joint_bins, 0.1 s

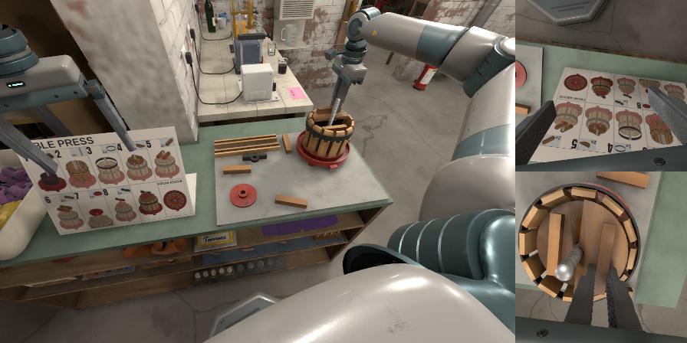R joints 108 69 -107 82 -84 91 -61, 590 -590 202, 0 0 -100, 96 -28 0, 15. L joints 112 35 -88 111 -68 97 -103, 520 143 334, 0 0 -100, 0 100 0, 128. Torso joints 668. Base. Camera 125 -36 609, 58 -28 -76, -44 -90 0

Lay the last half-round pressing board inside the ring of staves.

127 128 128 128 128 127 128 0 128 128 128 128 128 128 128 255 128 128 128 128
